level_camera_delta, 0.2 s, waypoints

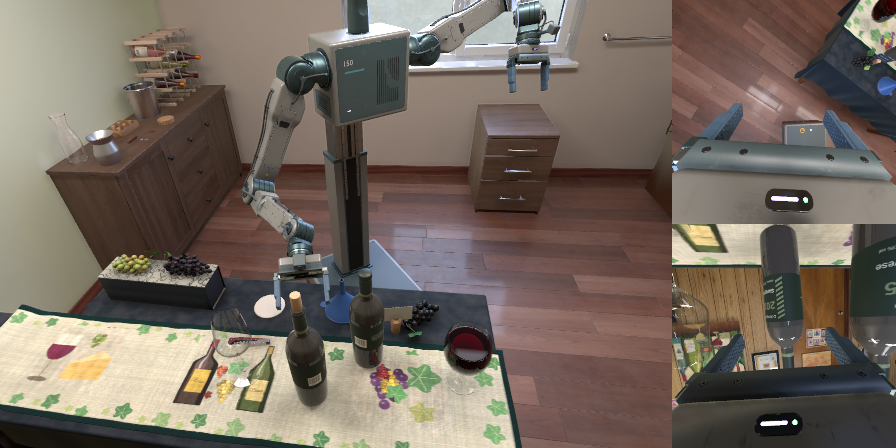R -133 728 686, 8 31 -95, 100 0 8, 110. L 566 421 1240, 3 90 -43, -94 -12 -33, 110. Camera 923, -4 59 81, 100 7 0

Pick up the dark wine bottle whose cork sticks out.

R504535467 L500500499
